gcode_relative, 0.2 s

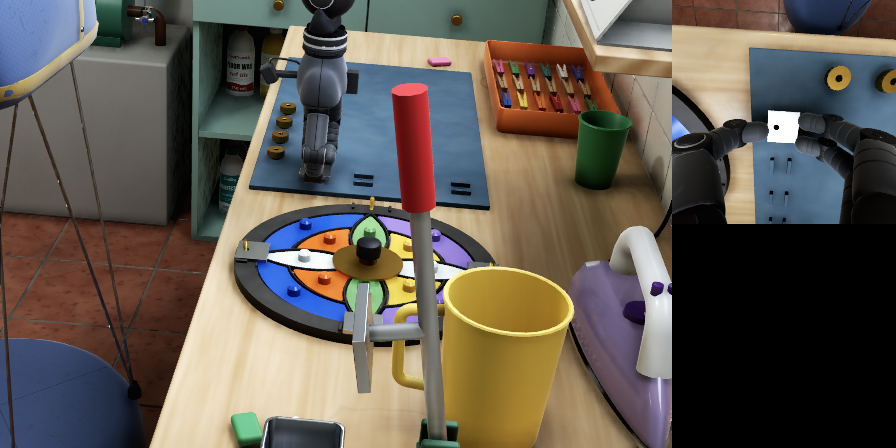R 615 -159 860, 0 0 -100, -12 99 0, 32, tips 0 -30 159, 15 25 160, -15 25 160. Base. Camera 869 -1579 1522, -14 88 -46, 98 19 7

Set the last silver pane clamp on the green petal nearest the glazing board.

G91 G1 X0.0 Y0.0 Z0.0 A0.0 B0.0 C0.0 S16.1
M100 (thumb) 0.0 6.0 -1.2
M100 (index) 0.0 -5.3 -1.8
M100 (middle) 0.0 -4.8 -1.5
